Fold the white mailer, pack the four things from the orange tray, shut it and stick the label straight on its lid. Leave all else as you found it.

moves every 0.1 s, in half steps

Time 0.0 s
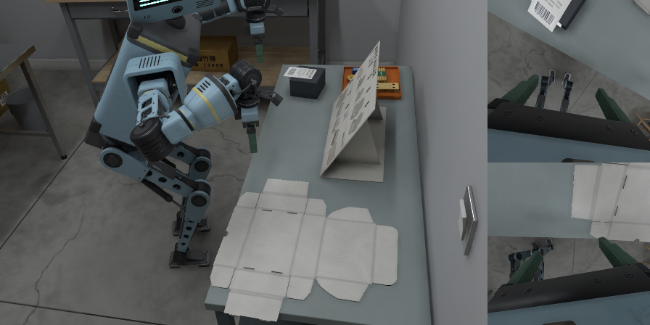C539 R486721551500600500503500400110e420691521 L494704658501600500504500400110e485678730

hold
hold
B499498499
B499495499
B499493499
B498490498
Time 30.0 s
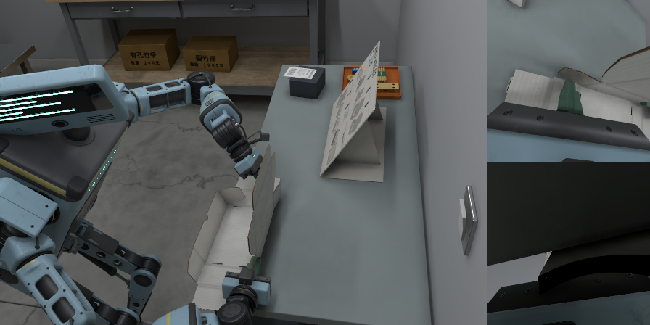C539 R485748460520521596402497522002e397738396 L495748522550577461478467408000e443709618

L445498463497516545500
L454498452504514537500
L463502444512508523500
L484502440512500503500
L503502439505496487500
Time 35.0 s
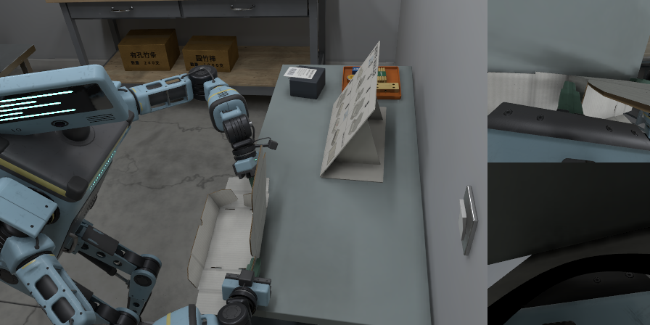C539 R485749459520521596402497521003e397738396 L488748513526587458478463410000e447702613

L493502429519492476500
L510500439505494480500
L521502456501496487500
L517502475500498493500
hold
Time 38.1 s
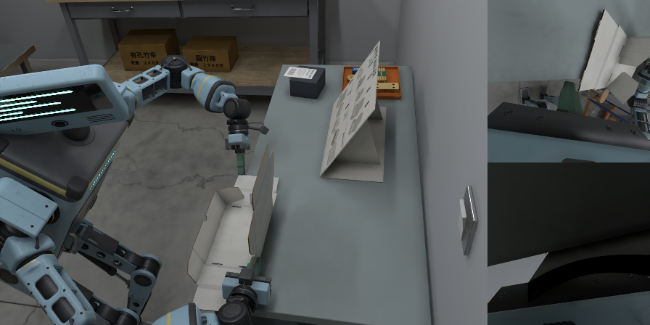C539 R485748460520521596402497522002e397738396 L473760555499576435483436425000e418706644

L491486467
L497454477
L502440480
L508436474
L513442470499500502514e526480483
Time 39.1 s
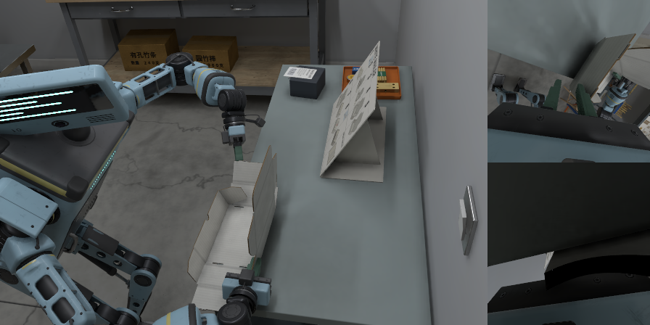C539 R485749459521521595402497522002e397738396 L475741540506575434519434427036e425701639

L488494470496440530526
L482498471495440529500
L482500471496440528525
L481500468496442528500
L481500461493444524500
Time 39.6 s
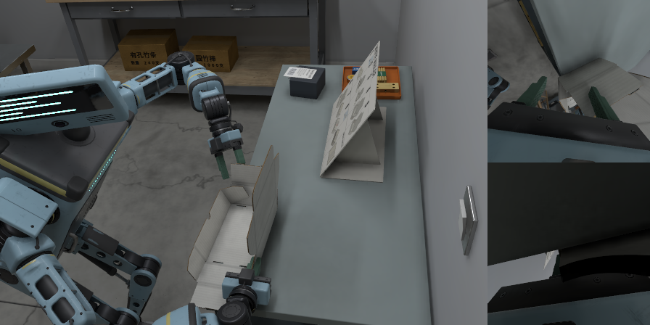C539 R485748459521521596402497522002e397738396 L470739532522576439569444455081e427699638

L479502460493448519522
L483502465495458516500e530514471
L488502470496464514500e531524467
L488502470496466514500e532542461
L493500468499472509503e533578447
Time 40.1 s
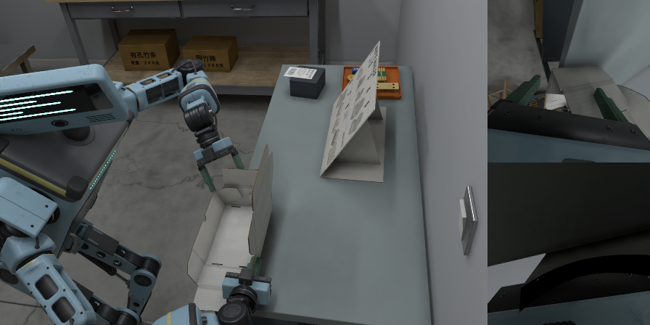C539 R485748460520521596402497521002e397738396 L466740523534577446588454490103e435705629

L506500466504480505500e532610429
L516498468508486502477e529608418
L521498473514498499500e529558427
L520498474523512497471
L512508472537532500500
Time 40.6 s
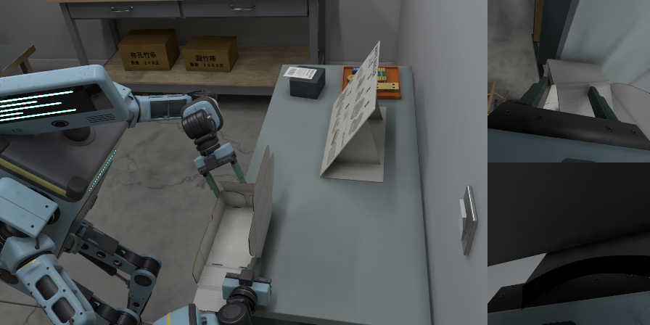C539 R485748459521521596402497522002e397738396 L469739515537582457589456493071e444723611

L499520474552550507489
L495522485552562507500
L496520500541570505508
L497524512533578503500
L506526517530580501500e506480494
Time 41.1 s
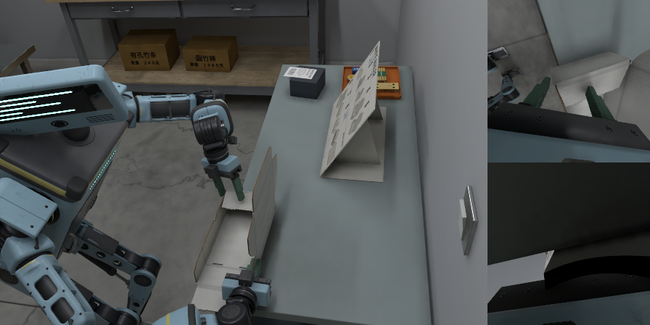C539 R485749459521522595403497522002e396738396 L469742513518596479568472433069e451715598

L516524512528582500500
L530520504524582498492
L538518499523582500500
L539522497523578500479
L534520494519568499500
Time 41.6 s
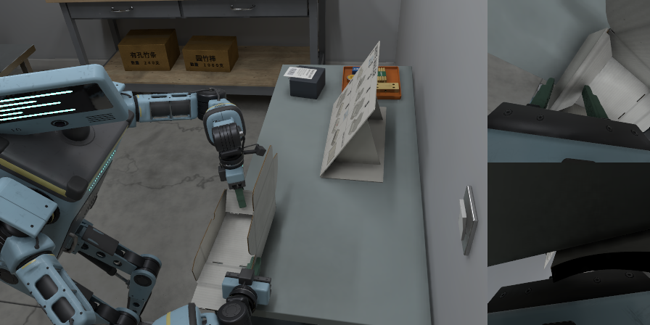C539 R485749460521521596402497522002e397738396 L476748514509599492502492400047e453711592

L526518494516552500489
L519522499511528502500e505494484
L512526503e501498498
L506518506502500501500e499504502
L502506504500500500463
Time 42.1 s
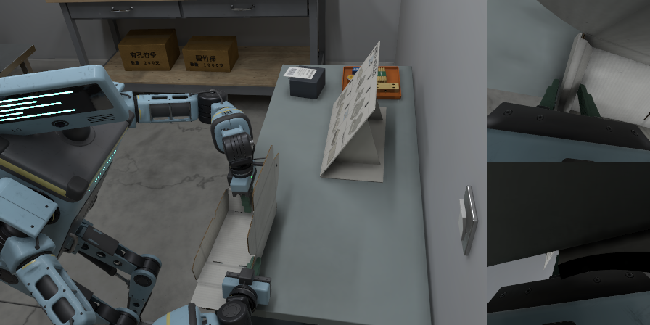C539 R485748460521521596402497522002e397738396 L481753514507600498478500403036e454710588

L502502501
hold
hold
hold
hold
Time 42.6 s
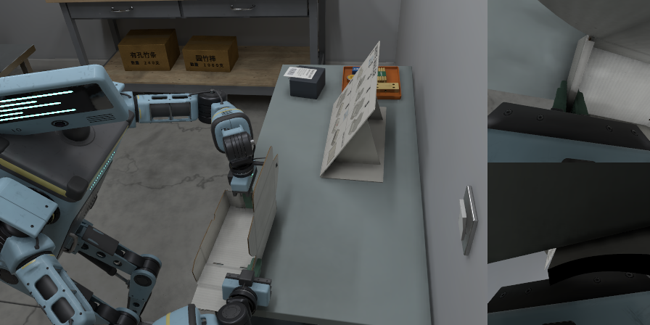C539 R485749459521522595403497522002e397738396 L481753514507600499476500403009e454711589

hold
L499500497
L500500500
L502500501
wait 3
L501506498499496502507
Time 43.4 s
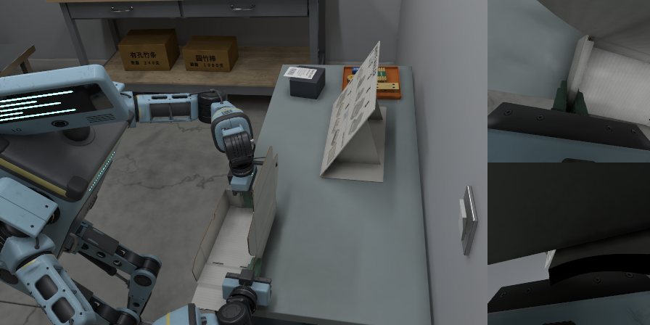C539 R485749459521522595403497522002e397738396 L481753515507600498476500403009e454711589

L501512498
L501516498500496500500
L501522498
L499522497500498500507
hold
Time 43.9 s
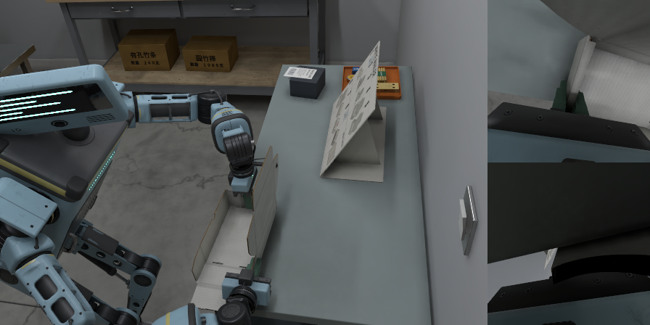C539 R485749459521522595403497522002e397738396 L481754515508600498477500403010e454711589

hold
hold
L498508499499498502490
R500498504503498499521
hold
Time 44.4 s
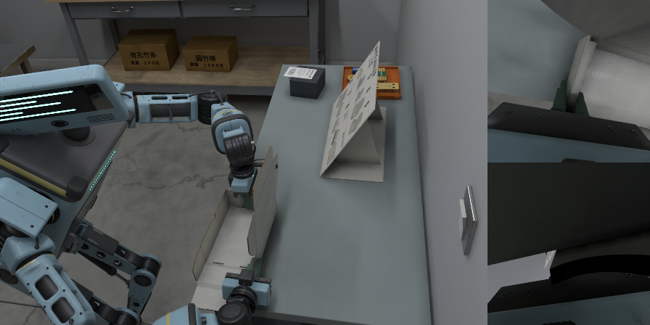C539 R485749459521521595402497522009e397738396 L481754515507600498477500403009e454712589

hold
R500502500500500500500
R500500496
R495496476
R490490450
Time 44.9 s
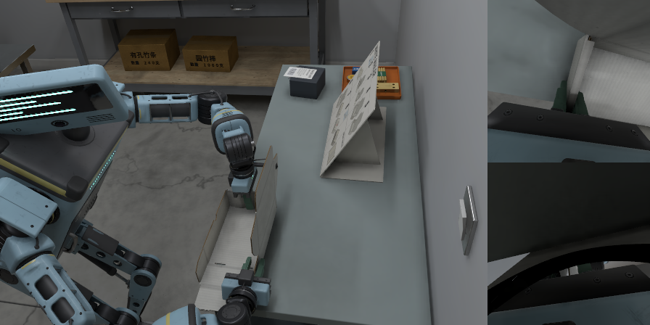C539 R485748458520521596402497521023e396738396 L481754515507600498477500403009e454712589

R483484425
R481480413499500497500
R487484414492496486500e489474475
R495490428482490471476e503468483
R509500449467484449500
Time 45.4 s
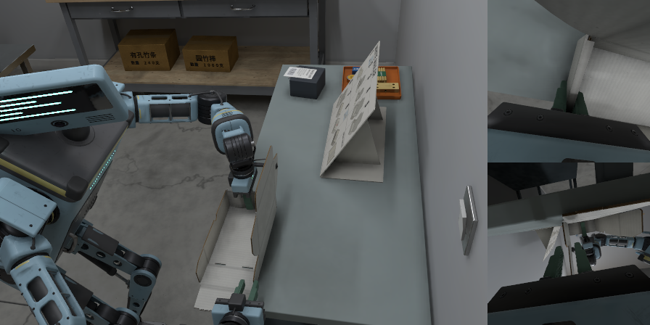C539 R481744436520525595402509518017e393732389 L481754515507600498477500403009e454712589

R519506467453478429500
R524508479448476422500
R522510483448476419500
R517512494448476419500
R511512504448476422500e476500481
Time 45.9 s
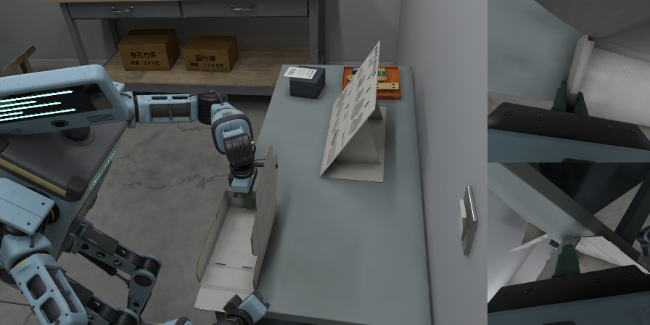C539 R486746430527550582434572479000e394728388 L481754515507600498477500403009e454712589

R510512515448476422500e468504479
R509510521452476424500e468510484
R508508537467484449500
R512506551484494477500
R511506553495498493500
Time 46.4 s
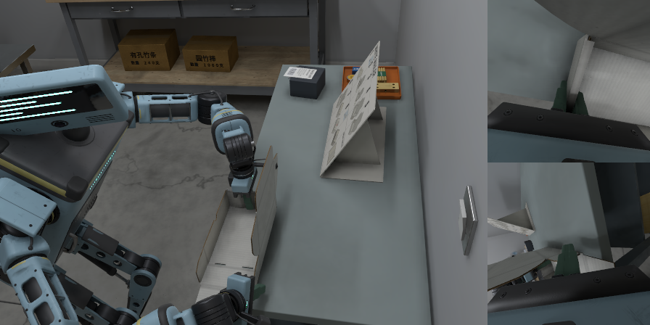C539 R489748439544557569484581443000e389731386 L481754515507600498477500403009e454712589

R506502541
R490498517
R472496500497500501500
R455498506489502503500
R447502524476502505500
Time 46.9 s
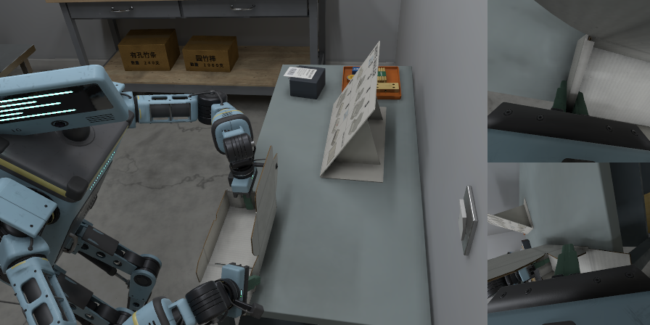C539 R484748444544560567484579440000e387731384 L481754515507600498477500403009e454712589

R451504545455504506500
R461504556437508510500
R477504563434508510500
R492504565442506508500
R515502562460506498500
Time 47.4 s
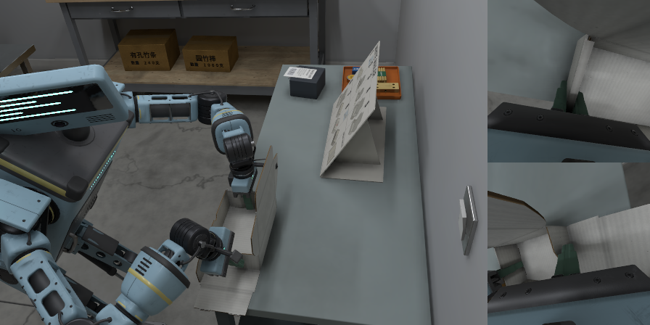C539 R475749458542587526476538411000e400722390 L481754515507600498477500403009e454712589

R532500556478508487500
R539502541492506486500
R536500526497504489500
R523500511500502493500e510496510
hold
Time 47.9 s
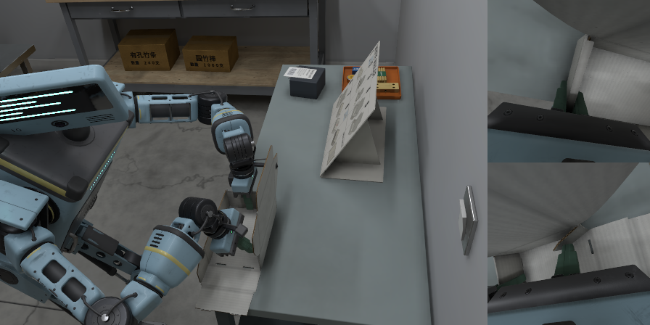C539 R483749468552584514475531408000e409721400 L481754515507600498478500402009e454712589

hold
R497498498
R483480497
R466456494
R447438483500498504500
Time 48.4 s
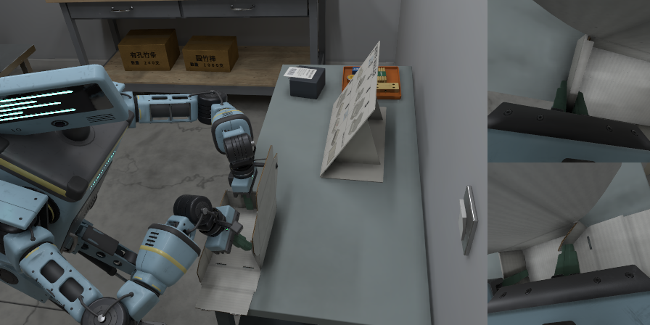C539 R479744467553584514475531408000e408719397 L481754515507600498478500402009e454712589

R431436472502496513500
R412456468507490527500
R399478471513484545500e466478462
R391490474515480555500e468484468
R394498476513482554500e469494473
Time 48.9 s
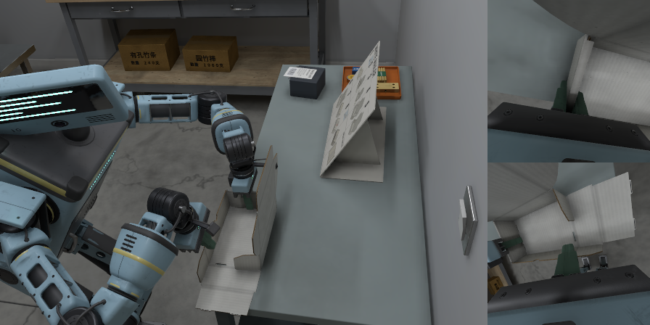C539 R455734460524594525475531408000e400713388 L481754515507600498478500402009e454712589

R415530483511486541500
R438564492507490527500
R462578499
R486568501501498505500
R511540497
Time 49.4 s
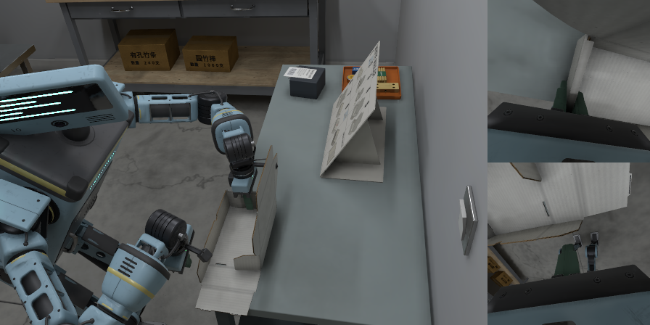C539 R441748457502595532475531408000e392720383 L481754515507600498478500403009e454712589

R533514491
R551500488
R562498489
R564500505
R562502524
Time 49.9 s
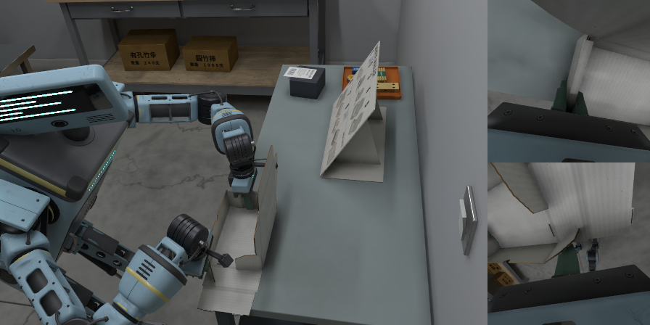C539 R454749456501595532475531408000e398721388 L481754515507600498479500402009e454712589

R552502542
R539502553
R518500561e536496537
R499500566501502498500e527498529
R484500555
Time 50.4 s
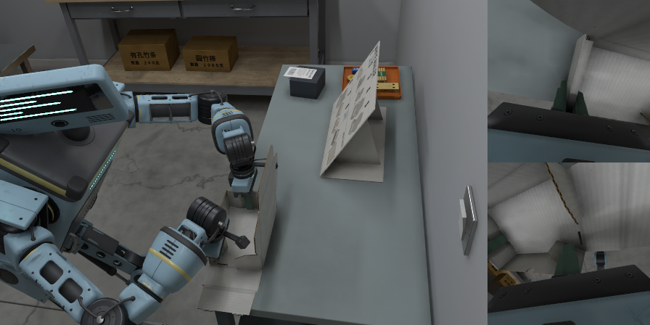C539 R461749470501595531475531408000e409720399 L481754515507600498478500402009e454712589

R478500538
R485500519
hold
hold
hold
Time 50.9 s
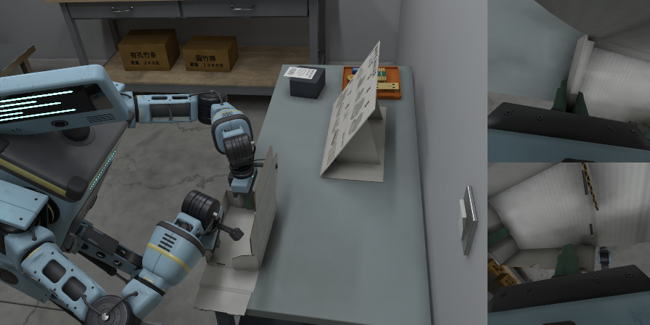C539 R458749475502595532475531408000e410721400 L481754515507600498477500403009e454712589

R509472489
R515444474
R512432444502502492500
R498438416506506482500
R484456391508514466500
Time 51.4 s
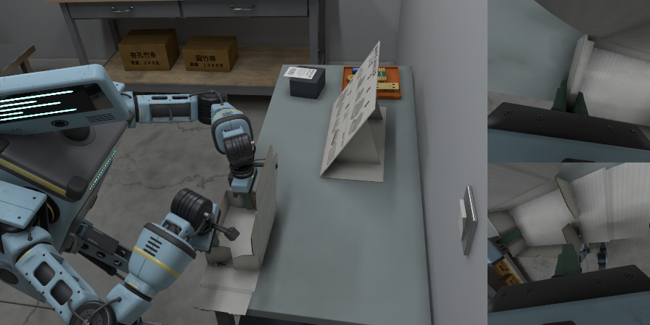C539 R459735461512593534475536410000e406715393 L481754515507600498477500403009e454712589

R472484384513518454500e355506391
R460516389517512466500e338512404
R454540397521502484500e340506428
R450558406524496495500e353490450
R450562411524496502500
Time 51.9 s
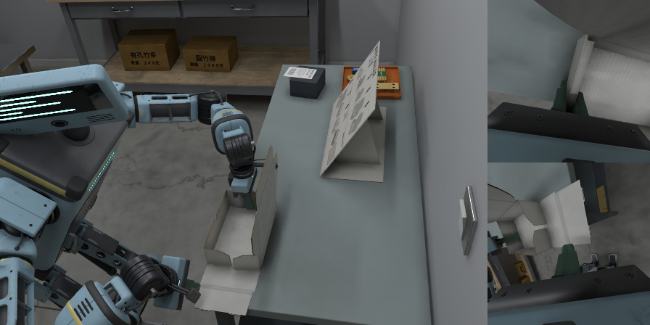C539 R447744433533580550479557421000e366716371 L481754515507600498478500403009e454712589

R456554424521496503500
R468542444515496502500
R483524469
R494510490502498501500
R500502500
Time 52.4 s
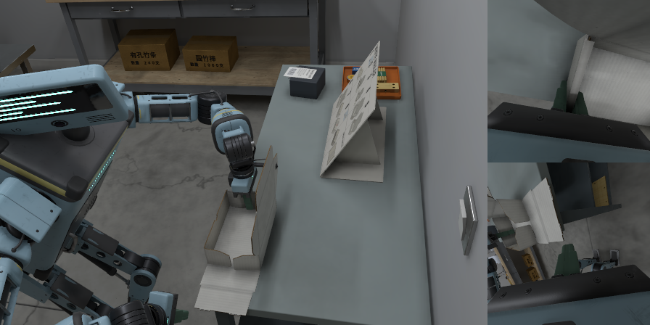C539 R441751422530576558480564426000e350711368 L481754515507600498478500403009e454712589

hold
hold
hold
R508522507500498500500
R515542513500496500500
R520554525500496500500
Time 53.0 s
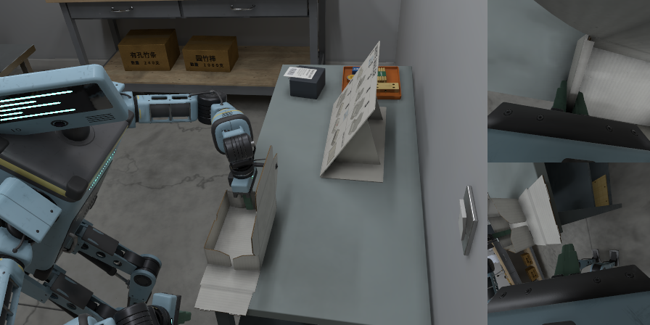C539 R443755424529576558481564426000e353715369 L481754515507600498478500403009e454712589

R520550533500496500500
R515522534
R511484529
R509456521
R511442518
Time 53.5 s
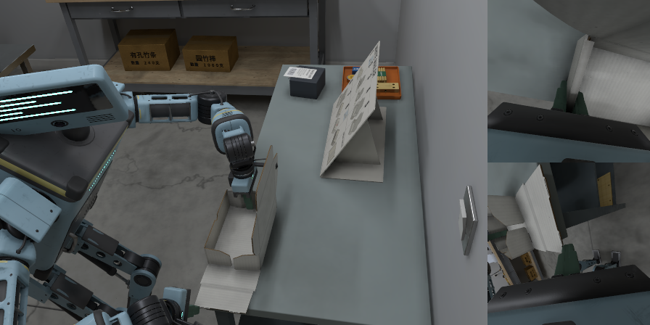C539 R446757431528576558482564425000e359719371 L481754515507600499478500403009e454712589

R518440520
R529444522
R533450526e550498510
R536454530502500501517
R537464533500500500500
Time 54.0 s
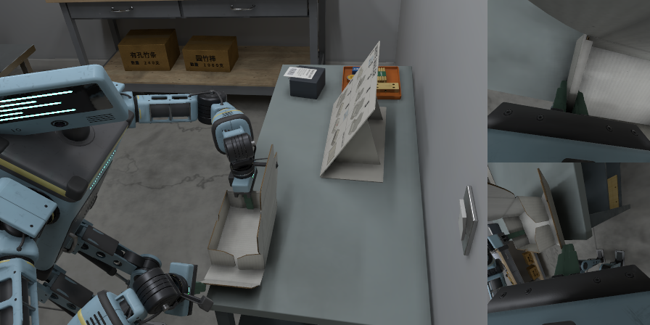C539 R453742437528576559482564425000e370719373 L481754515507600499480500402009e454712589

R538476534498500499537
R536486530497500501500
R533494526495502501524
R536494534490502501500
R539492544486500504500
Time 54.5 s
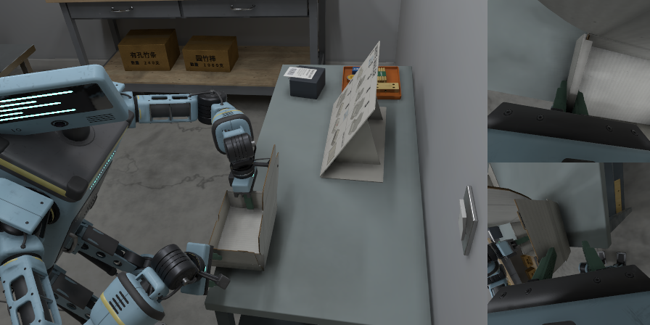C539 R463738446527579555482560422050e384720379 L481754515507600499479500402009e454712589

R538494550483500506500
R533498554478500506500
R526512554471500506500
R518526552463502508500
R514546540455502511500
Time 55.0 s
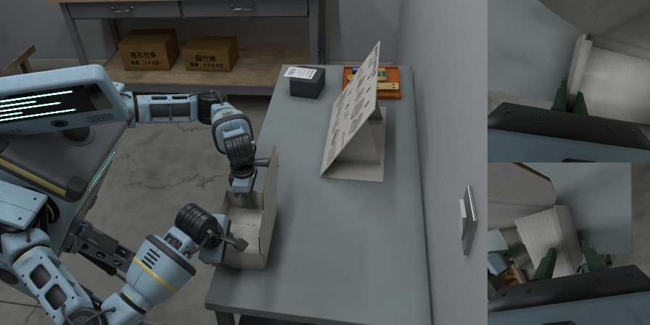C539 R470740459522592533479538410049e404716392 L481754515507600499480500402009e454712589

R508558526449500512500
R501556503452500511500
R496542486462500510486
R497536485480500514500e515492518
R500530496495500516500
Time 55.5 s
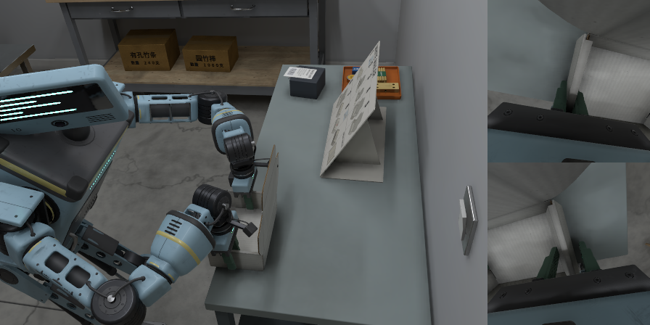C539 R471751461512599499477501403037e415713404 L481754515507600498479500402009e454712589

R502520497500500512500
R500514496500500504464
R500506496
hold
hold
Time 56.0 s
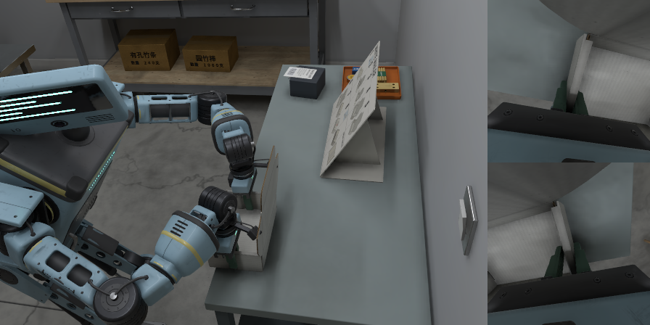C539 R471752461508600500478502402019e416713405 L481754514507600498479500402009e454712589

hold
R500508496
R500508496
hold
hold
hold
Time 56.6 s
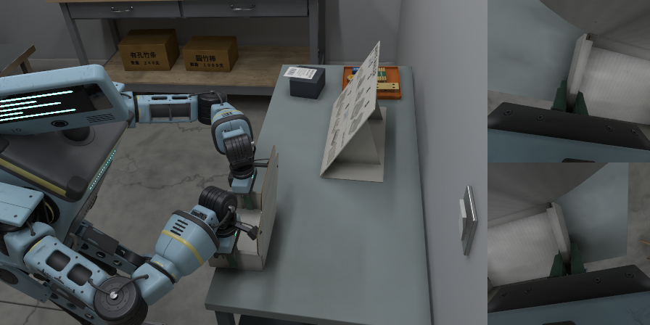C539 R471752460507600498478499402009e416713405 L481754514507600498479500402009e454712589

R502512497502502501507
R502518497
R502524497
R500526496
R499524497
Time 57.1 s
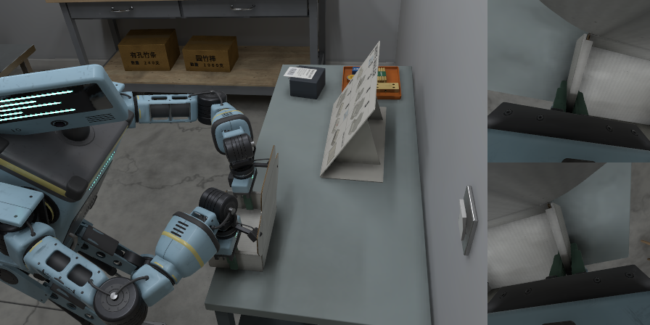C539 R471754460507600498478499402010e416713405 L481754514507600498479500402009e454712589

R499520497502502501507
hold
hold
R468506503502502501490 L468504507
R437502510 L436500514
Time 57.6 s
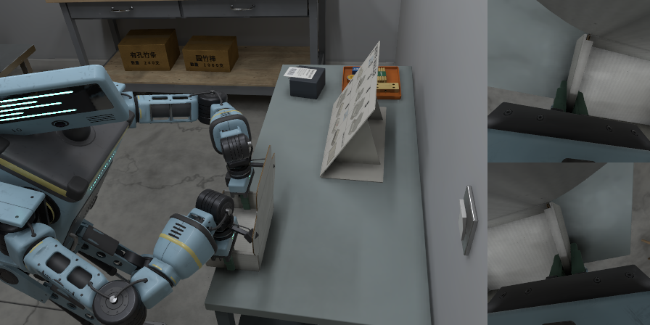C539 R467755461507600498478499402009e415714404 L477754515507600498479500402009e454712590

R421498512 L419496516
R423494513e478502474 L421492517e494500527
R423490513e483482474 L421490517
R430490513e486478476 L428490516
R457494507 L455494511
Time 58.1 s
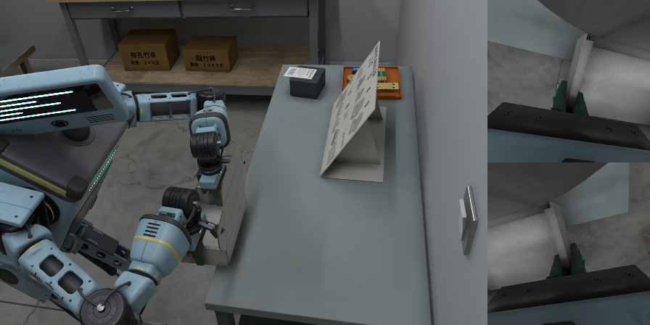C539 R447754465507600498478500402009e410713397 L457753519508600498479500402009e452713597

R484498500 L482498503501502503500
hold
hold
hold
B500501500
B500503499
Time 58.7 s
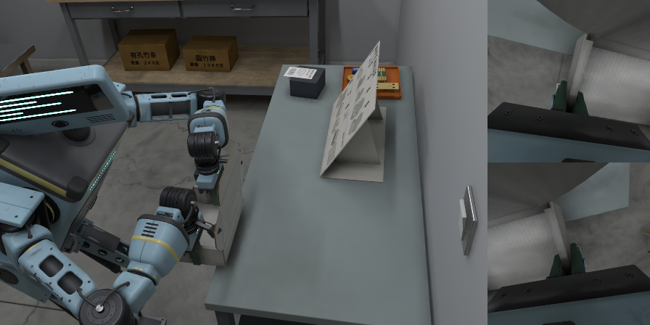C539 R446754465506600498478500402009e410713397 L456752520507600499479500402009e452713597

B501505499
B501507498
B501509498
B502512498
B502514497
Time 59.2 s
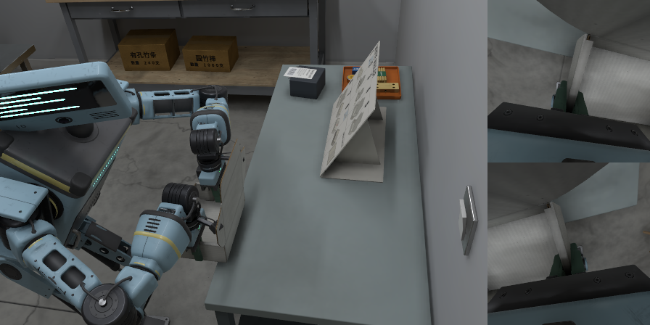C539 R447754469507600498477500403009e411713401 L458752523507600499478500402009e454713600

L501500503 B502516496
B502517496
B503519496
B503521496
B503523495
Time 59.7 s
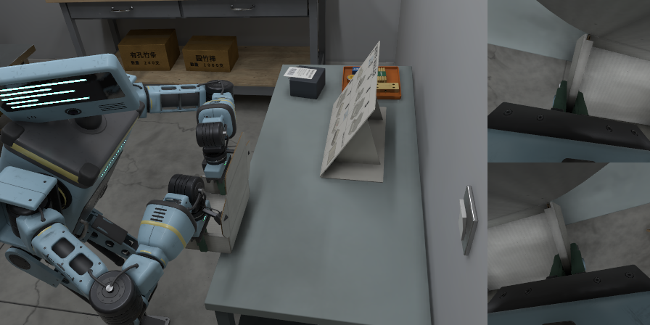C539 R450754477506600498476500403009e412713409 L462752531507600499477500403009e459713608

B504525495
B504526494
B504528494
B504529494
B505531494
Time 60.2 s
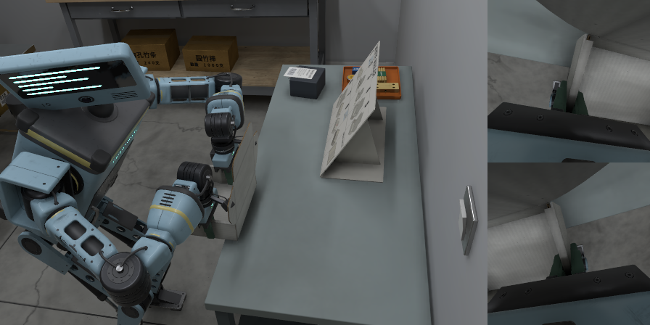C539 R454754489506600498474500403009e415713421 L467752543507600498475500403009e466713619

B505532493
B505534493
B505535492
B505536492
B505536492
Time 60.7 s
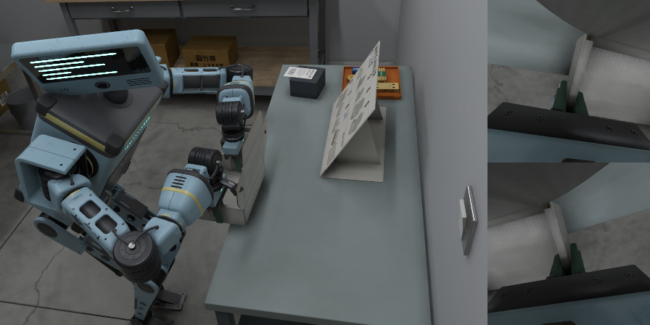C539 R460754504506600498471500404009e419713437 L475752557507600498472500404009e475713633

B505537492
B506538492
B506539492
B506540492
B506540491
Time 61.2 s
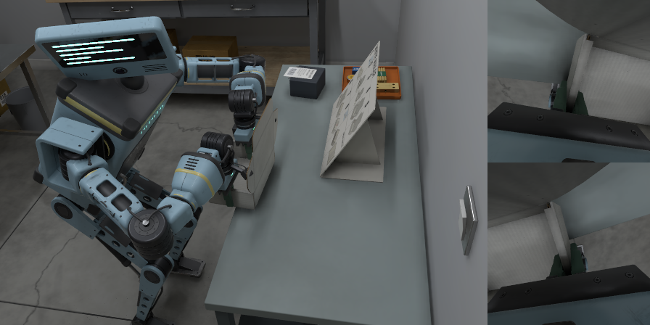C539 R467754520506600498468500405009e424713454 L484752573507600498469500405009e486713649

B506540491
B506540491
B506541492
B506541491
B506540491
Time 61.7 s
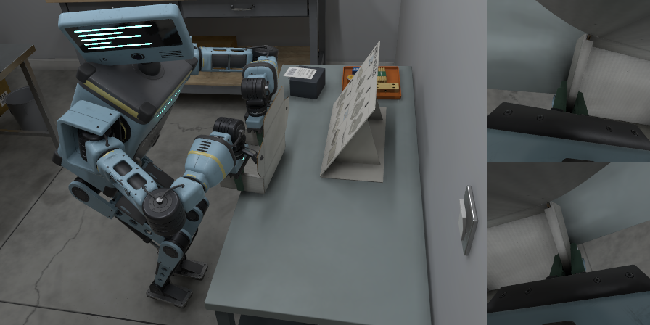C539 R475754537506600497465500406009e430713472 L493752589506600498466500406009e498713665

B506540491
B505540492
B505539492
B506539492
B506538492
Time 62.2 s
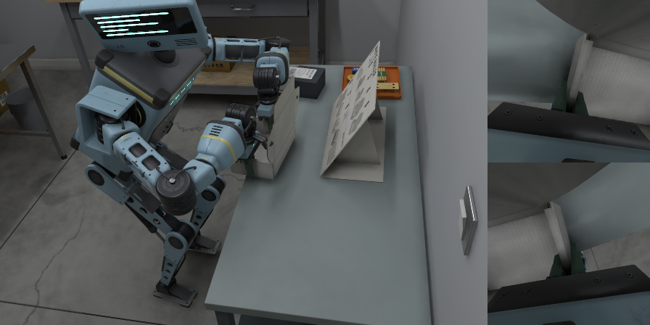C539 R483754553506600497462500407009e436713490 L503752605506600498463500407009e511713680

B506537492
B505536492
B505536492
B505535492
B505533493
